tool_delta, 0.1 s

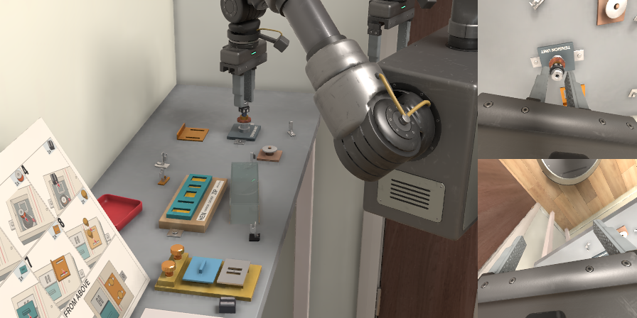R 302 511 1556, 0 100 0, -61 0 -79, 110. L 8 619 1603, 0 100 0, -57 0 -82, 27. Base. Camera 1562, 0 43 90, 100 1 0

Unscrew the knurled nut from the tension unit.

R500500500 L500500500500500500473 B500500500
